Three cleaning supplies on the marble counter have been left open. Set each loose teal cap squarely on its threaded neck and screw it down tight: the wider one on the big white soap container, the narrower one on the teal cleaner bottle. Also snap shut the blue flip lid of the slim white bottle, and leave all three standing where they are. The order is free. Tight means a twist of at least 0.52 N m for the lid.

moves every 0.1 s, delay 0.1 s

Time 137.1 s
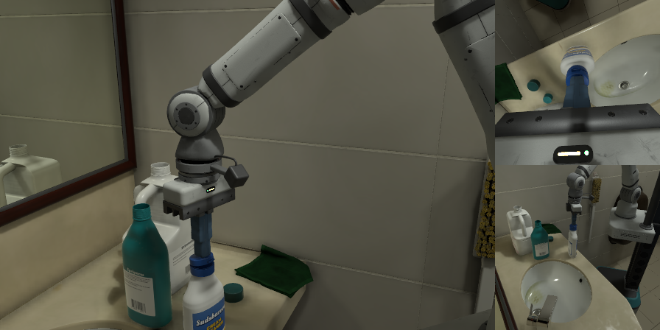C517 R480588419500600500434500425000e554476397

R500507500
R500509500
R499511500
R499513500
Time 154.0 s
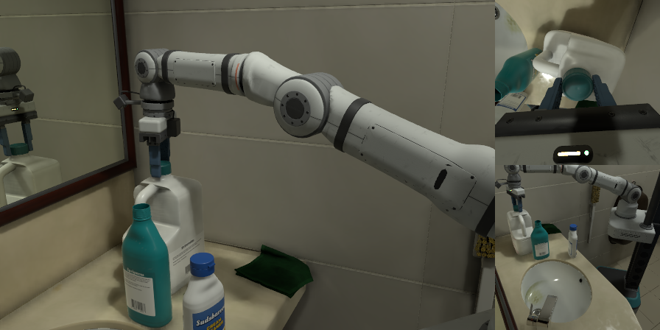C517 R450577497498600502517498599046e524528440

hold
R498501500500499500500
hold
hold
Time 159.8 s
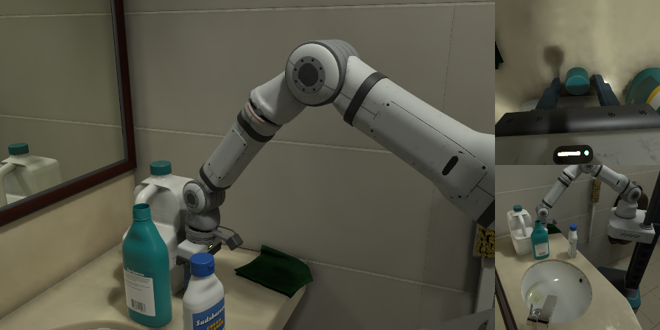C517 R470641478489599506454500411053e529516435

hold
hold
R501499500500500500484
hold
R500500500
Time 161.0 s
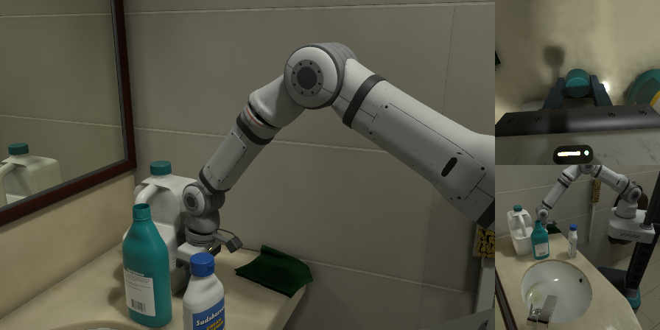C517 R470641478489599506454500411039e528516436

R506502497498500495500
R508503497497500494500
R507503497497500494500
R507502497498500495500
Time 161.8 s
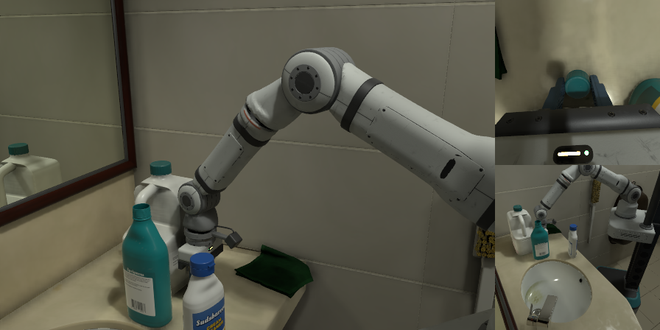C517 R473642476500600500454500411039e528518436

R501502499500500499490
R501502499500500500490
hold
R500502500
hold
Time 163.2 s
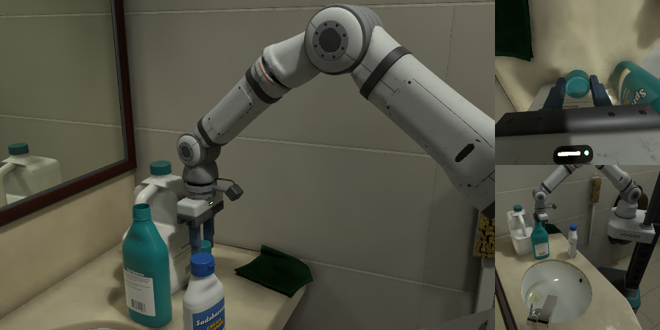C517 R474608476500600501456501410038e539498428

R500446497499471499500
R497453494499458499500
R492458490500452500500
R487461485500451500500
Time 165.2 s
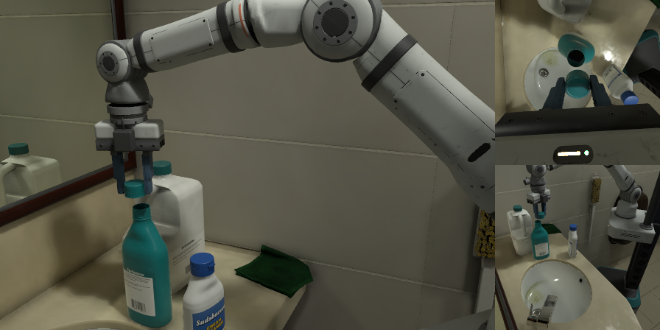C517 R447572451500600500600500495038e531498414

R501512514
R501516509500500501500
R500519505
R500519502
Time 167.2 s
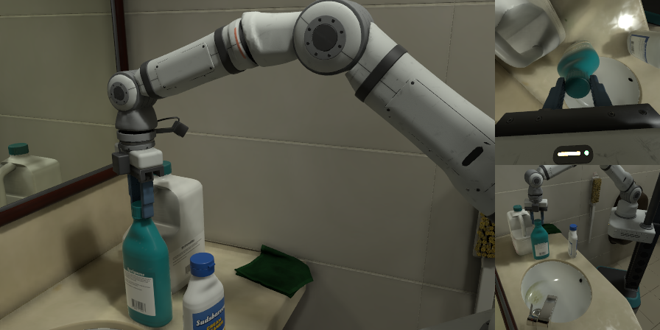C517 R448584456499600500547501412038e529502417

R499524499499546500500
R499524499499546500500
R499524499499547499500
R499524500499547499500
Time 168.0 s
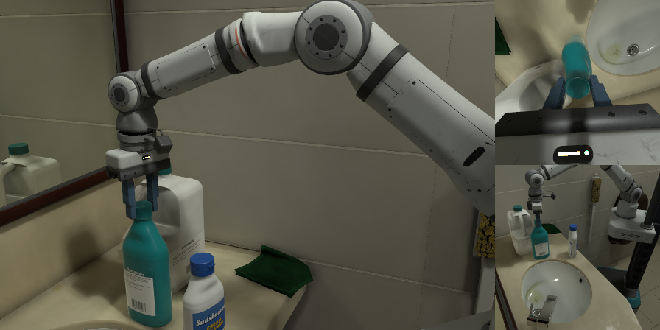C517 R448585456498600501421499438038e529502417

R499525500498547499500
R499525500498547499500
R499525500498547500500
R499525500498547500500
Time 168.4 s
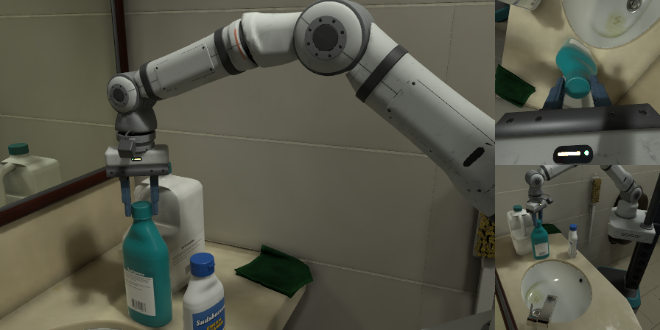C517 R448585456499600501400499504038e528502417

R499525500498546500500
R499525500498546500500
R500525500498547500500
R500525500498547500500
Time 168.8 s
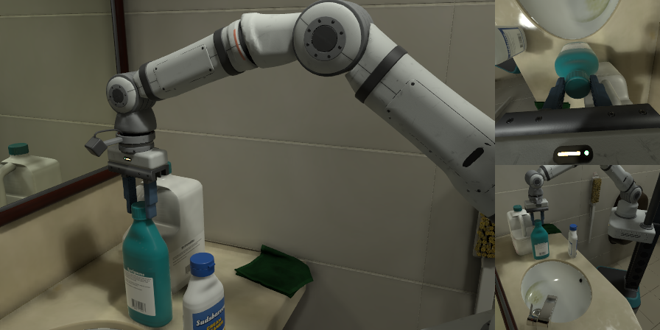C517 R448585456499600501431499573038e528502417

R500525500498547500500
R500525500499547500500
R500524500499545499500
R500525500499533499500
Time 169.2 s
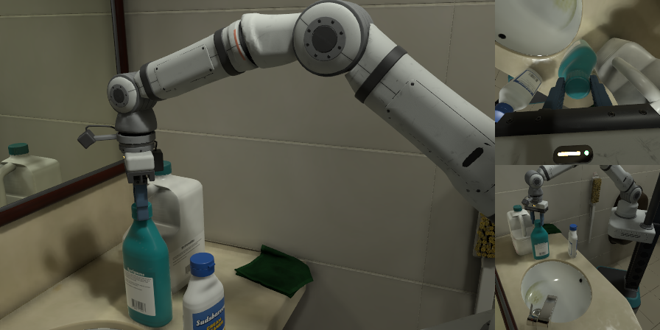C517 R448585456499600501484499599039e528502417

R499523500500519500500
R499523500500510499500
R499522500
hold
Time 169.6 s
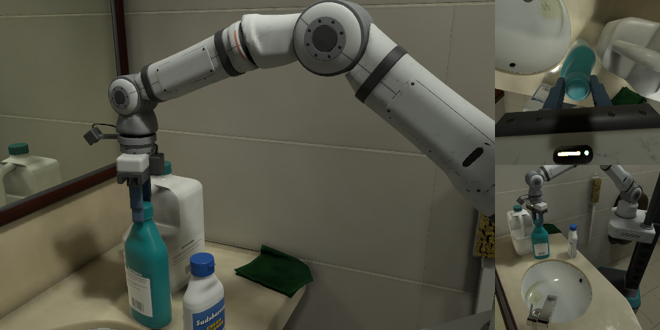C517 R448586456499600500509500600038e528502417

hold
R498502501
R499503500
hold
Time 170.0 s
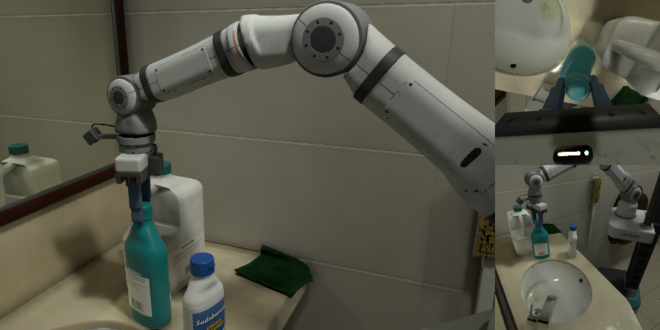C517 R447586456500600500510500599038e529502417

R502503499500500500517
hold
hold
hold
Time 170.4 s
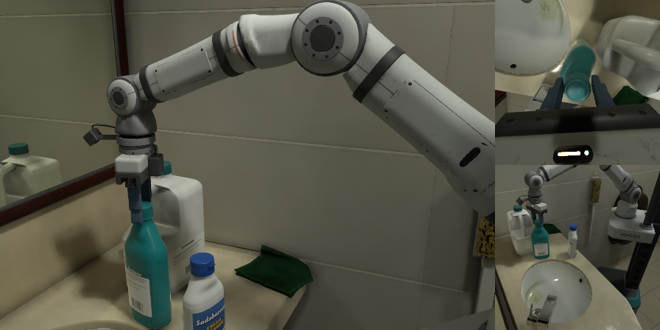C517 R447587456500600500510500599055e529502417

hold
hold
R500500500500499500500
R500494500500493500500
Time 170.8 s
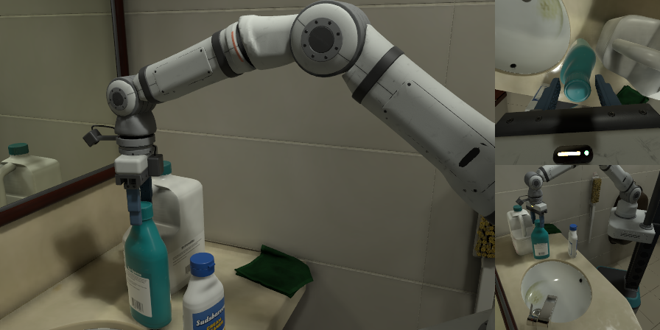C517 R448587456500600500509500600055e528502417

R500488500501486500500
R500484500501482500500
R500484500500481500474
R500487500500482500500
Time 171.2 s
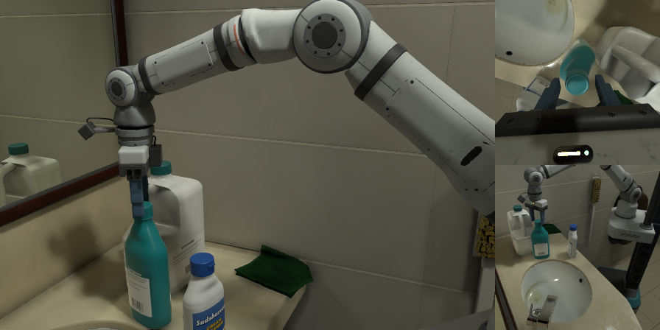C517 R447580456500600500485500599055e530500416

R501493500500483500500
R501497500500489500500
hold
R500500500
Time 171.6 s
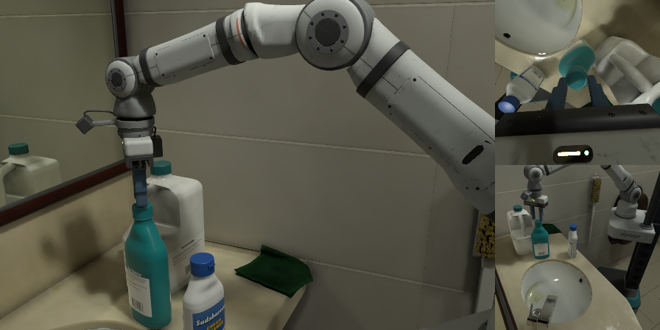C517 R448578456499600500469500595029e530500416

hold
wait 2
R501502499500500499500
R501504499
R501507499
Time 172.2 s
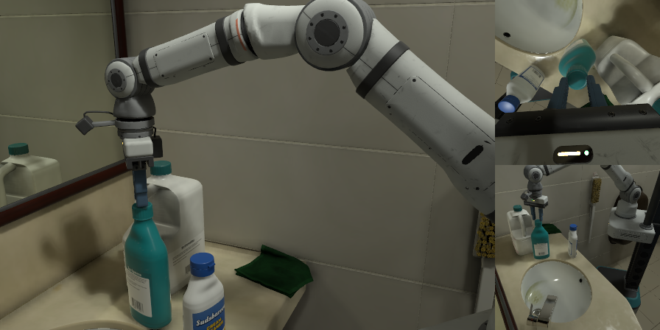C517 R448579456500600500469500595029e530500416

R501509500
R501511500
R500515500
R500518500
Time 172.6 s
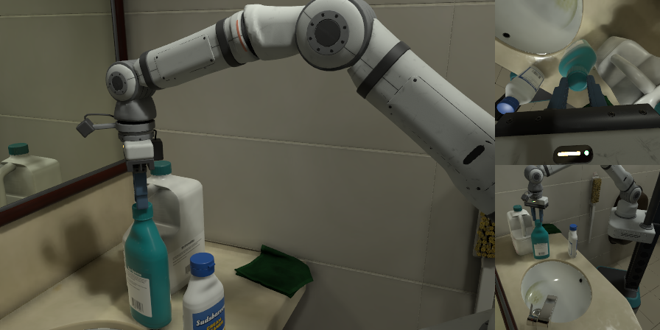C517 R448580456499600500469500595029e530500416

R500520500
R500521500
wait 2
R500523500499500498500
R500525500498500498500
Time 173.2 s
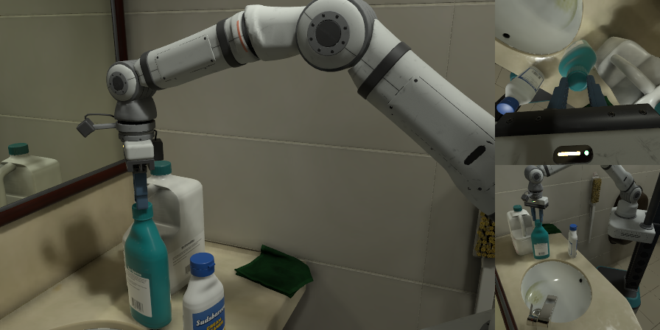C517 R448580456499600500469500595029e529501417

R500527500
R500528500499501498500
R500528500499504498500
R500528500499508498500
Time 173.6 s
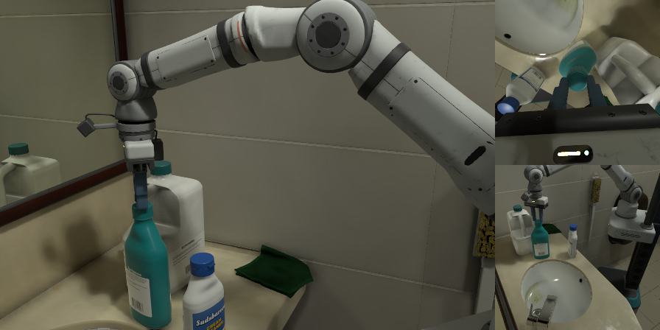C517 R448580456499600499470500595029e529501417

R500528500499511498500
R500528500499512498500
R500528500499511498500
R499528500499509498500
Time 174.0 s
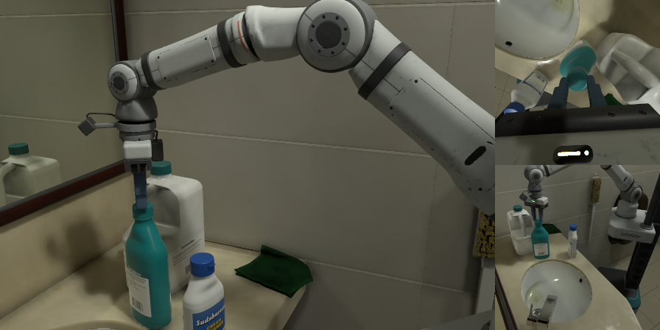C517 R448580456499600500482500598029e529501417

R499528499499506498500
R499528499499504498500
hold
hold
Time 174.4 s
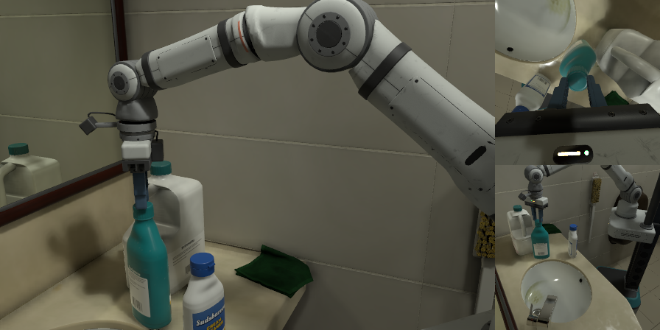C517 R448580456499600500488500599029e529501417

R499519499499501498500
R500510500500500498500
R500500500
R500490500500500500540
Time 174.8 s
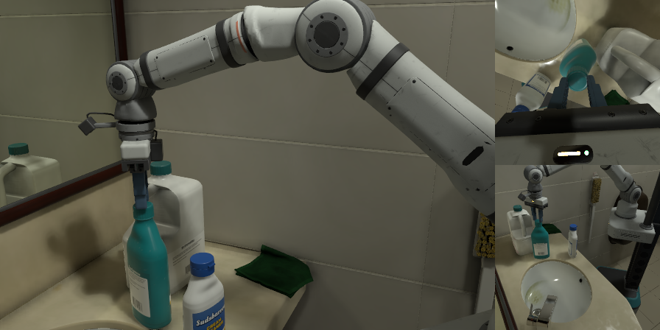C517 R448580456501600500487501599029e530501417

R500475499500500501540
R501464499501501500540
R501463500500501500540
R500465500500500500538
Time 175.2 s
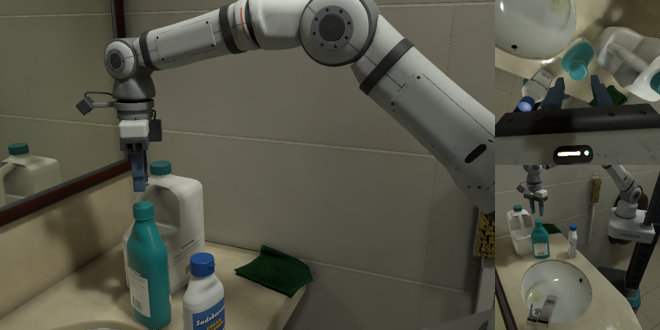C517 R448567456500600500488500599050e532498416

R500470500
R500476499
R500485500
R500492501
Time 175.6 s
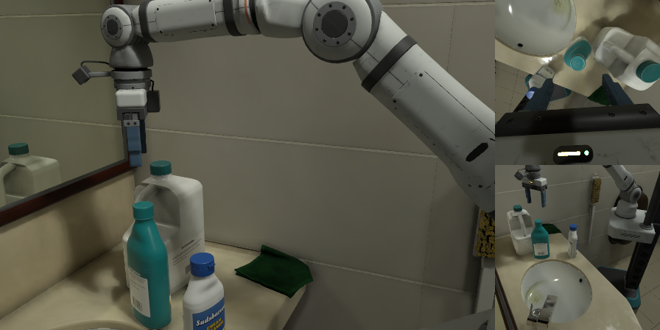C517 R448556456500600500488500599079e532497415

R500497500
R500499500
hold
hold
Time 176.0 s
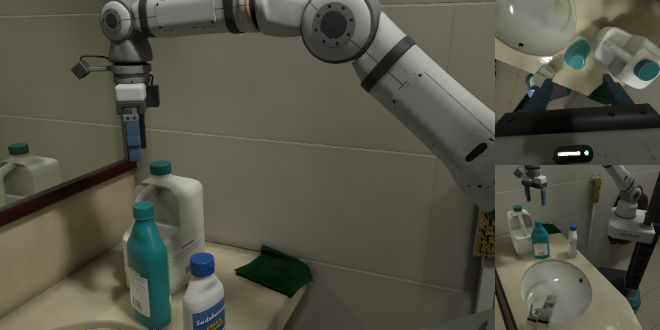C517 R448555456500600500488500599079e532497415

hold
hold
hold
hold
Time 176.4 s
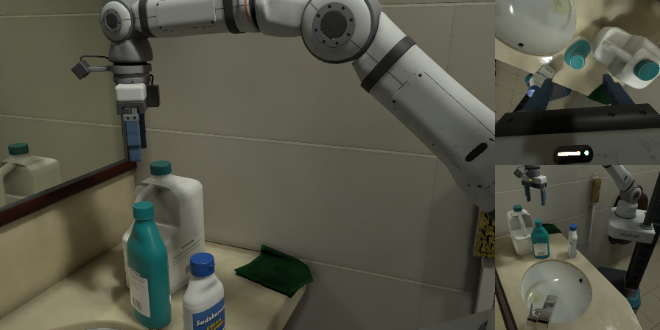C517 R448555456500600500488500599079e532497415

hold
hold
hold
hold
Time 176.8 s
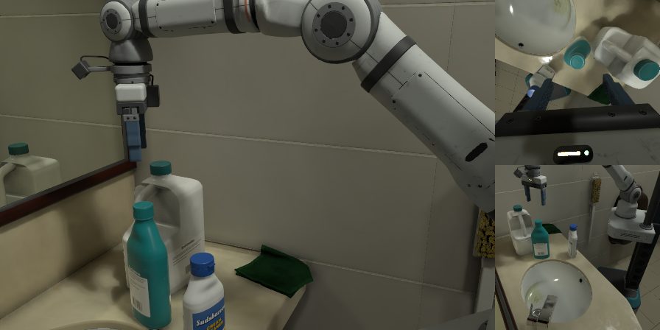C517 R448555456500600500488500599079e532497415

done
